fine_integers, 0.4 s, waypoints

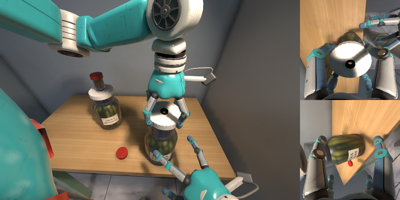R 282 73 869, 38 73 -57, -81 -4 -59, 126, tips 0 -75 122, 75 0 122, 0 75 122, -75 0 122. L 325 161 977, 0 1 -100, -15 -99 -1, 87, tips 0 52 123, 51 0 123, 0 -49 123, -49 0 123. Base. Head 40 38. Camera 142 56 1184, 60 51 -62, 64 -77 0
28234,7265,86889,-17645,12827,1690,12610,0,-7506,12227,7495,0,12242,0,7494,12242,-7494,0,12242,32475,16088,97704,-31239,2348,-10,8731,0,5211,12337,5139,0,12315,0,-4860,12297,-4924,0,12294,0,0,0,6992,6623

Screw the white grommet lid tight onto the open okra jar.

28292,7404,86867,-17646,12828,1689,12610,0,-7519,12210,7505,0,12234,0,7503,12235,-7504,0,12234,32464,16187,97302,-31250,2350,-7,7237,0,3711,12237,2739,-100,12015,0,-2560,11997,-2524,-100,11994,9,0,0,6989,6624
